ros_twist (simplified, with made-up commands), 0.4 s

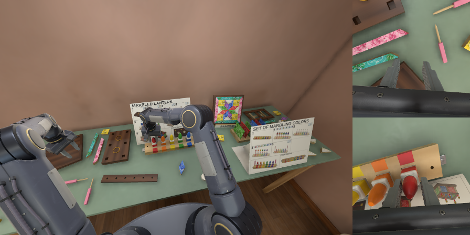R 553 31 92, 0 0 -100, 20 98 0, 33. L 513 461 159, 0 0 -100, -89 45 0, 40. Base. Camera 56 -16 733, 72 -16 -67, -21 -98 0

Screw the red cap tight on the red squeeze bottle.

right_twist: {linear: {x: 0.000, y: 0.001, z: 0.000}, angular: {x: 0.00, y: 0.00, z: 0.82}}
right_gripper: {position: 0.023}
left_twist: {linear: {x: 0.000, y: 0.000, z: 0.000}, angular: {x: 0.00, y: 0.00, z: 0.00}}
left_gripper: {position: 0.040}
cmd_vel: {linear: {x: 0.000, y: 0.000}, angular: {z: 0.000}}
